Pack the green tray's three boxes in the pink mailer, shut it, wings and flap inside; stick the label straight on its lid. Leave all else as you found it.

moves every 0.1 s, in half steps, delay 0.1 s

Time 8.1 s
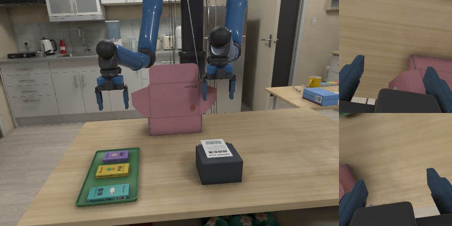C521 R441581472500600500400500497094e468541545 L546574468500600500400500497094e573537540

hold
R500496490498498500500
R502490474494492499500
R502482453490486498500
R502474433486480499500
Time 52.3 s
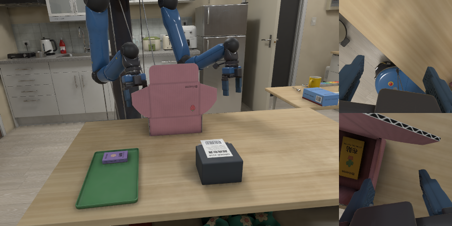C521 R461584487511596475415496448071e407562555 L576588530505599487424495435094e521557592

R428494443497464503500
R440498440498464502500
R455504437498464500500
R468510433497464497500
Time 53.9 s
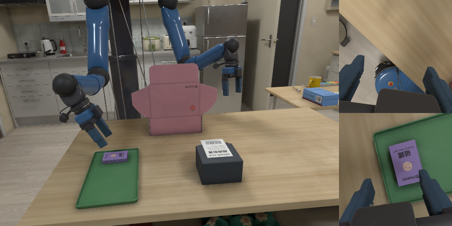C521 R441598431546589503506501400071e416556511 L576588530505599487424495435094e521557592

R500504484
hold
hold
R500500502500500500500
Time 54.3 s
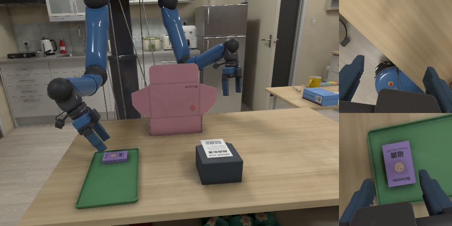C521 R441599428547588506512500401071e416554504 L576588530505599487424495435094e521557592

hold
R502502498
R511508498
R523518499
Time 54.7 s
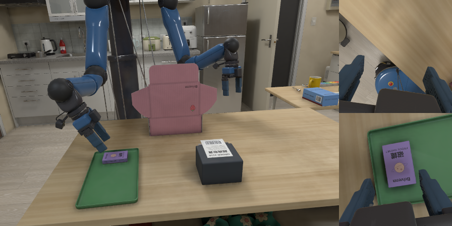C521 R441600428547588506512500401071e416554504 L576588530505599487424495435094e521557592

R533530499
R537536498
R531532499
R523528499
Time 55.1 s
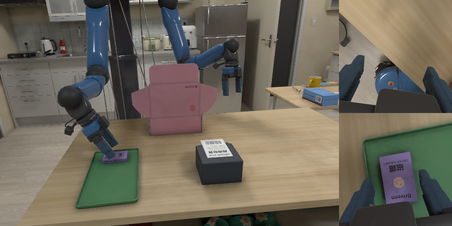C521 R448606428547588506512501401071e418554504 L576588530505599487424495435094e521557592

R516524500
R512520501
R506512501
hold
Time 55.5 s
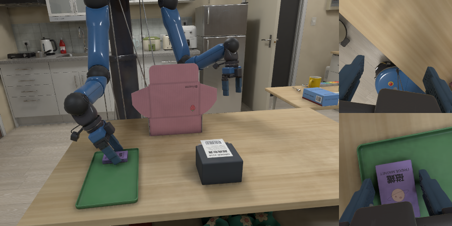C521 R452611428547588506512501401071e420553504 L576588530505599487424495435094e521557592

hold
R500500500500500502475
hold
hold
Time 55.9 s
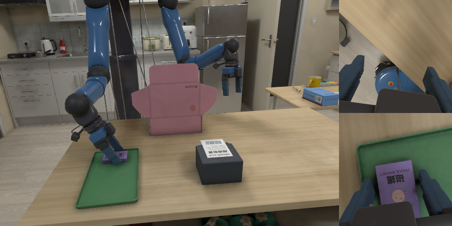C521 R452612428546588506512500401071e420553504 L576588530505599487424495435094e521557592

hold
hold
hold
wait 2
R500478502500500500490
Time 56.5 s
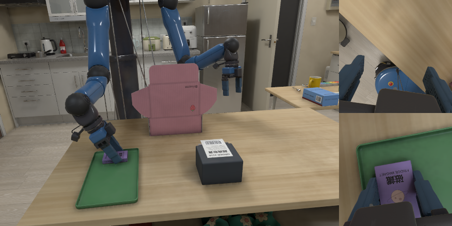C521 R452612428546589506512500401054e420553504 L576588530505599487424495435094e521557592

R499456504500502500500
R495446513500508502500
R490448526501518504500
R487462540503528507500
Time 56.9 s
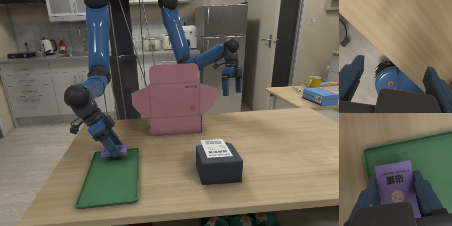C521 R451603430545589503507500400054e420556509 L576588530505599487424495435094e521557592

R485476548502532509500
R483484550502534511500
R483484550502534511500
R483484550504534509500
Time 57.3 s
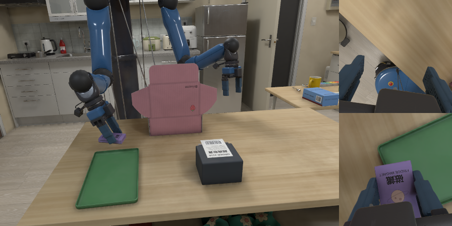C521 R447597440538592493482501402054e419561523 L576588530505599487424495435094e521557592

R483484550504536509500
R481484549502536511500
R481484551502534511500
R481484551502534511500
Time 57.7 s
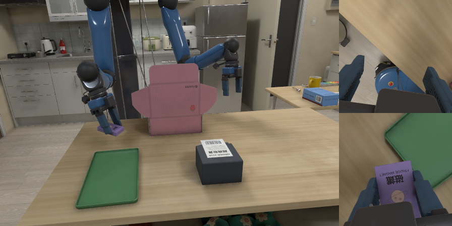C521 R444594449530595487459500409054e419562533 L576588530505599487424495435094e521557592

R483484551502534511500
R483484551502534511500
R483484551502536511500
R486482554502536511500
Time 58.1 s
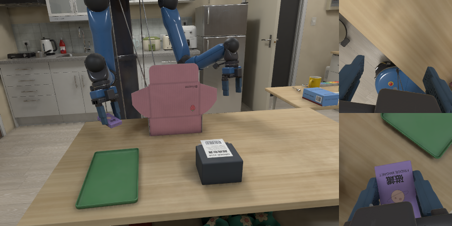C521 R440590461517597481436496423054e417563545 L576588530505599487424495435094e521557592

R496482556502534509500
R521482564499532506500
R546482570495530505500
R567484566491522502500
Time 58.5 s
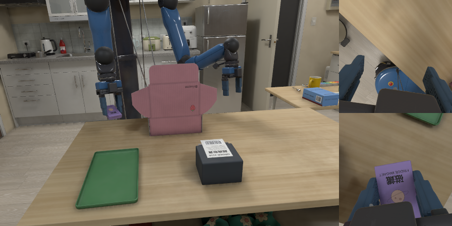C521 R440586474505597478418492443054e414562556 L576588530505599487424495435094e521557592

R584488557490514498500
R594492547489508494500
R600494538488508491500
R604498531488512491500
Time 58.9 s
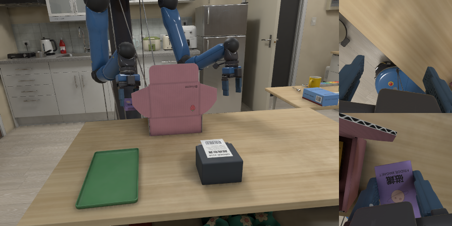C521 R457583487502595469412487455054e406561557 L576588531505599487424495435094e521557592

R605502523490516490500
R608508513490520488500
R607512505490526488500
R601514496491528486500
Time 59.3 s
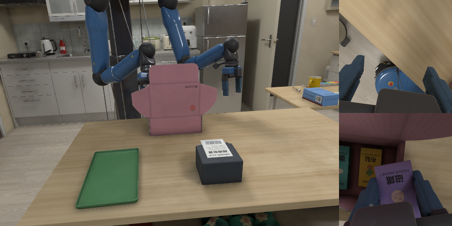C521 R479584492504592460406490468054e411563548 L576588530505599487424495435094e521557592

R590514489491528486500
R570512491494524489500
R549508492496516491500
R524504495497508495500
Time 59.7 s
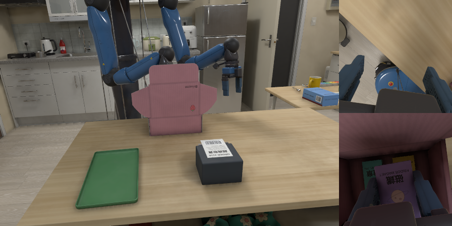C521 R499587491503589454401497489054e426563542 L576588530505599487424495435094e521557592

R506500499
hold
hold
R501518496
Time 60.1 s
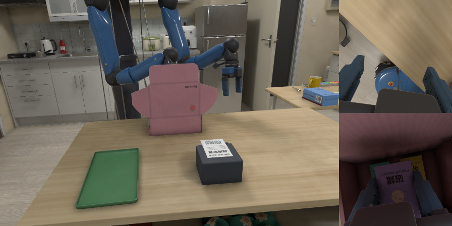C521 R502587490503588452400499493054e428562541 L576588530505599487424495435094e521557592

R502536492
R500554490502498498500
R503562488
R502556490
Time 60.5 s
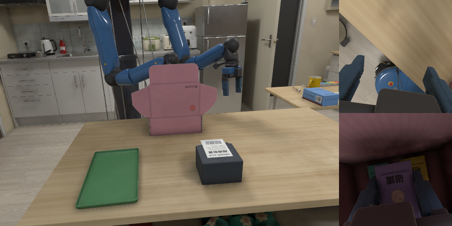C521 R502595489503588453400500492054e427563542 L576588530505599487424495435094e521557592

R499544494
R499534496
R500526498500500500510
R500514500
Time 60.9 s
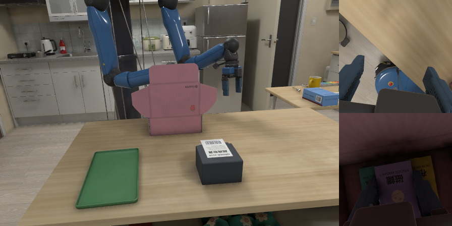C521 R502606487504588453400500492054e425563542 L576588530505599487424495435094e521557592

hold
hold
hold
hold
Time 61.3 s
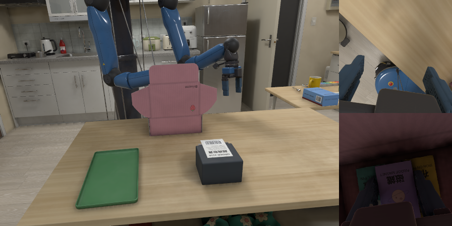C521 R502607487504588453400500492064e425563542 L576588530505599487424495435094e521557592

hold
hold
R500482502 L502496498496506499500
R499464504 L507492497492514498500
R500446508 L513488495488522497500
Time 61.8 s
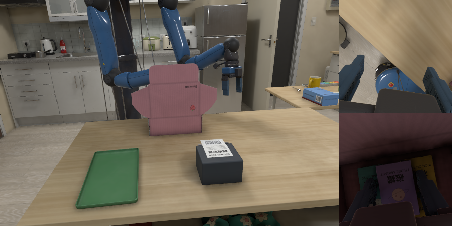C521 R502605487504588453400500492064e425563542 L576587530505599485422494438094e521557593

R499432512 L516486493484526497500
R499424512 L516482493482528498500
R499424512 L516484493482530498500
R500438510500500500500 L514486493484524497500
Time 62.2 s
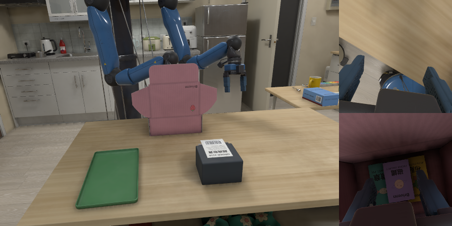C521 R502590490504588453400500492064e427563541 L580584529502596472411489456094e522557594

R499456506 L509490496490516498500
R500478502 L504494499494508499500
hold
L498500500500500500500
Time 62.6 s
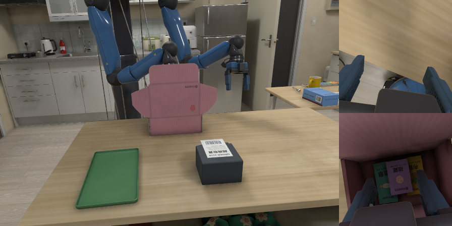C521 R502582491504588453400500492064e430562541 L581582528500594465406488467094e524557595

hold
L500500500
hold
B499502497
B498506489
B497513478
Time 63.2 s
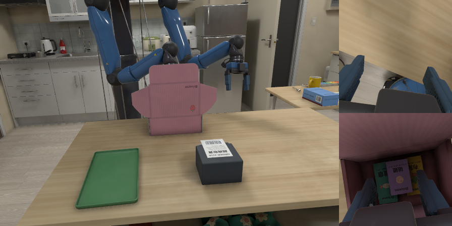C521 R502582491504588453400500492064e430562541 L581582528500594466406488467094e524557595

B495520466
B493527455
B492532445
B492537437
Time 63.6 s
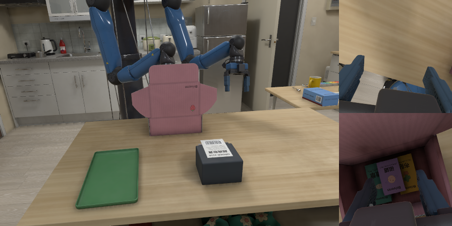C521 R496582493499588453400500502064e430562550 L578582521497594466404488476094e528557594

B491540431
B491543427
B491544425
B490544424
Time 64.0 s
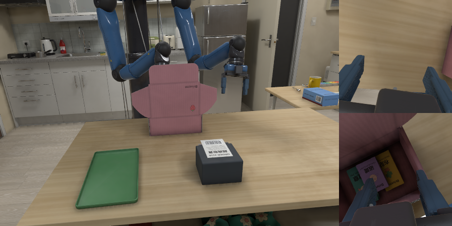C521 R485582499490588454403500523064e432562568 L572582509490594467401488497094e538557591

B490543425
B491542429
B492539434
B492534441
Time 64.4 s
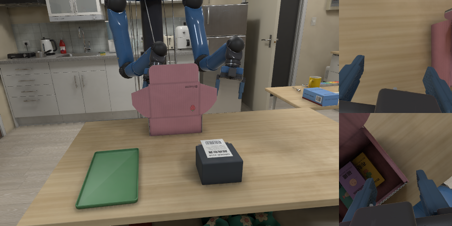C521 R474582507480588458410500544064e438562587 L561582498482594471403488520094e547557585

B493529450
B494523460
B496517471
B497510483
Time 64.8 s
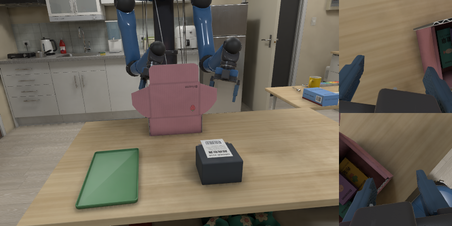C521 R469582514473588462418500558064e445562599 L553583492478594474407488535094e552557580

hold
hold
R495498493500494500470 L499496496498506502460 B500500500
R495496487498484500500 L502492492493512505460
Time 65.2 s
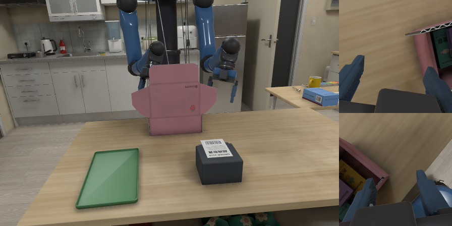C521 R468582516472588462420500560064e447562601 L551582491477594474408488537094e553557579

R494492480496476499500 L506488489489520506460
R493492474496470499500 L509484488486526507500
R492490472496466499500 L507482485486530509460
R490490469496464499500 L505482485485530511469
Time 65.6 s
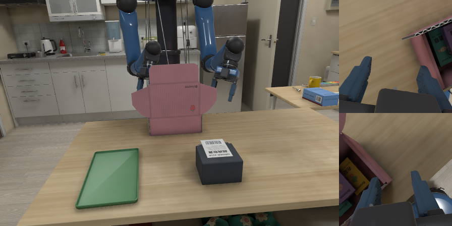C521 R466580511479588457411502546041e446562602 L552580488469591471415488551065e555557578

R490492469497464497500 L503482484483530511500
R490490469497464497500 L505482485483530511500
R490490471496464499500 L507482485486530509500
R492490472496466499500 L507482485484532509500
